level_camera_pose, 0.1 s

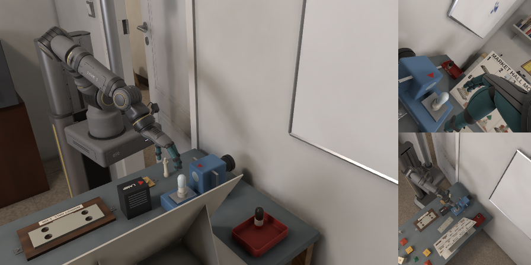R -103 529 819, 13 99 2, 71 -8 -70, 75, tips 13 -4 105, 18 83 106, 3 83 106. Base. Camera 700, -1 47 88, 100 3 0
R474632455513599502571492430075t500500500i500500500m500500500 B500500500

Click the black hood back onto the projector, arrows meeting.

R458632453526596504562486422076t500499500m500501500
